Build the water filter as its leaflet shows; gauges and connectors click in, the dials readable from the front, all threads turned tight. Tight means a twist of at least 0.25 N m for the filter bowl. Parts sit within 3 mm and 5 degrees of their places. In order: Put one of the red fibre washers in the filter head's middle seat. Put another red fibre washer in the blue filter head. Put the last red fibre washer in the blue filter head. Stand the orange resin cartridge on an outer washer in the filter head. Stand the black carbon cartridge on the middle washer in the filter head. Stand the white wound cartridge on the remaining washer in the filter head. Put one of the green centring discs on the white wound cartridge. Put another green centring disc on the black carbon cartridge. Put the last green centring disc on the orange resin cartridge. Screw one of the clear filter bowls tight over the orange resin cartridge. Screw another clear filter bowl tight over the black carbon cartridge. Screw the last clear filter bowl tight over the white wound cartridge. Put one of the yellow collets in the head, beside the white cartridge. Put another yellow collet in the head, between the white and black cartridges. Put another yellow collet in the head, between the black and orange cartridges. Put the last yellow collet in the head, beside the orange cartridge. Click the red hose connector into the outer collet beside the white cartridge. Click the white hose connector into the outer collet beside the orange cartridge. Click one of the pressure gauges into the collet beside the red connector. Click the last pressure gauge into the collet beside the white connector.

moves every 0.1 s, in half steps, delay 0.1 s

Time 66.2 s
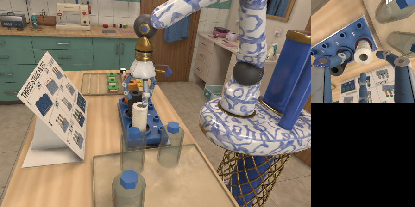C528 R492587425500600501433500426071t500456646i538522646m462522646e564486426

B499466500
B499458501
B500452501
B500447500
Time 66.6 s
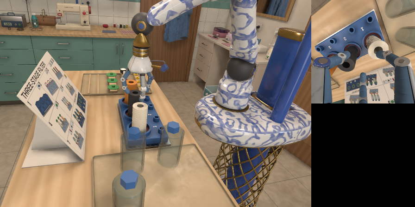C528 R488587440500600500433500426071t500456646i538522646m462522646e560486442

B499444500
B499443500
B499445500
B500449501
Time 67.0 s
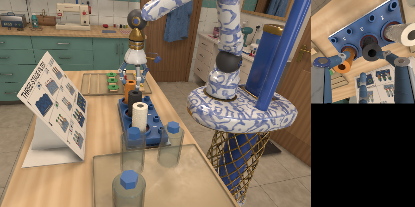C528 R482586464500600500433500426071t500456646i538522646m462522646e553485465

B500455501
B499462500
B499470500
B500480500
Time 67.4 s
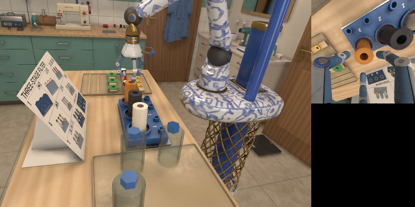C528 R477587481500600500433500426071t500456646i538522646m462522646e549486481

hold
hold
hold
hold
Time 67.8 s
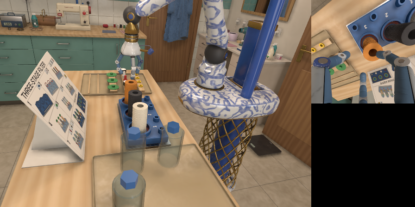C528 R476587484500600500433500426071t500456646i538522646m462522646e548486484

hold
hold
R487500518t500501500i499499500m501499500
R473502542t500507500i494496500m506497500
